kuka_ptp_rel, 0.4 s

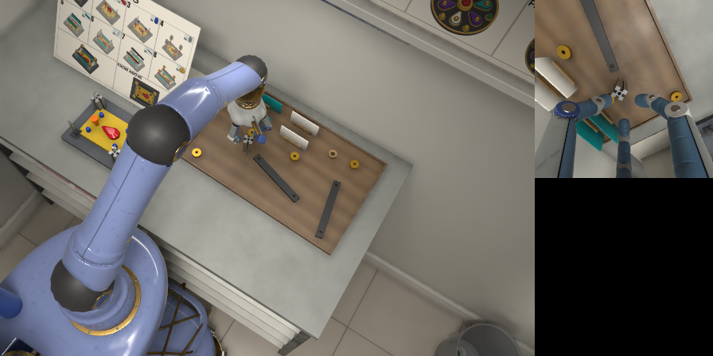R joints 9 38 8 88 -6 54 -113, 580 -28 953, 1 1 -100, -40 92 0, 39, tips 0 -28 147, 23 13 147, -24 14 146. Torso joints 564. Base. Camera 36 -336 2079, 38 15 -91, 53 -85 7

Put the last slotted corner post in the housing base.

PTP_REL {A1 0.77, A2 1.50, A3 -0.16, A4 -0.25, A5 -0.15, A6 -1.24, A7 -0.83}
